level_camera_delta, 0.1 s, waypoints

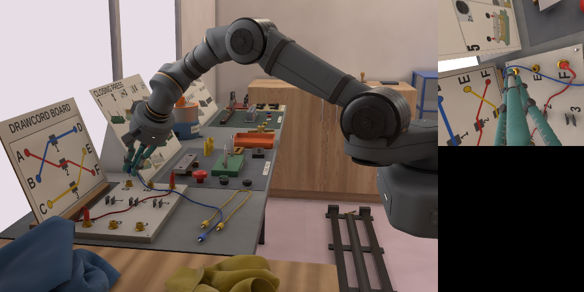R -233 386 1270, -40 81 43, 90 28 33, 15. Base. Camera 457, 0 25 97, 100 0 0

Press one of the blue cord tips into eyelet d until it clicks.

R500504500500500500485 B500500500
